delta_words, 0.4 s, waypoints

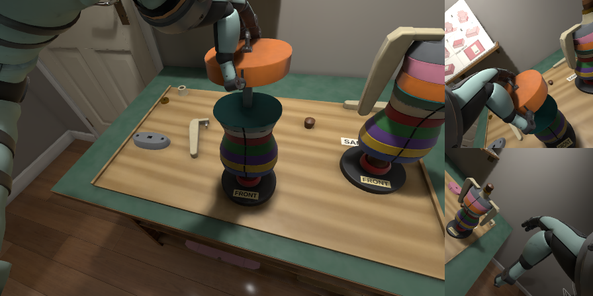R 435 36 51, 3 98 17, 21 -18 96, 81, tips 13 -20 98, 18 98 99, 3 99 100. L 17 134 250, 28 96 8, -24 15 -96, 79, tips 15 -2 93, 21 -94 101, 3 -92 106. Base. Head 18 31. Camera 442, -8 75 65, 99 10 0

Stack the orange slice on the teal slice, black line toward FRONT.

R right 0 tipaway 0t500500500i500500500m500500500 L right 1 down 10 tipnear 3 cw 1 tipright 12 close 15t498491498i498512504m501516502 B500500500 E499500
